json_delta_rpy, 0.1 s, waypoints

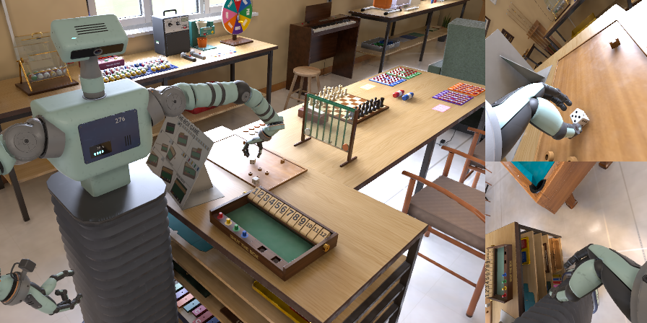R 420 -292 261, -33 91 -27, 53 -6 -85, 28, tips 13 11 104, 13 67 105, 5 37 62. L -20 707 50, 0 0 -100, 83 56 0, 36, tips 13 -15 104, 20 -63 106, 5 -64 105. Base. Camera 1163 -469 973, -63 59 -50, 68 73 1

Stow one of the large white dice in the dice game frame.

{"right": {"position": {"x": -0.1, "y": 0.0, "z": 0.1}, "thumb": {"thumb_x": 0.2, "thumb_y": 0.1, "thumb_z": 0.0}, "index": {"index_x": 0.0, "index_y": -0.2, "index_z": 0.0}, "middle": {"middle_x": 0.0, "middle_y": 0.0, "middle_z": 0.1}}, "left": {"position": {"x": 0.0, "y": 0.0, "z": -10.0}, "grip": 0.43, "thumb": {"thumb_x": -0.1, "thumb_y": -0.6, "thumb_z": -0.1}}}
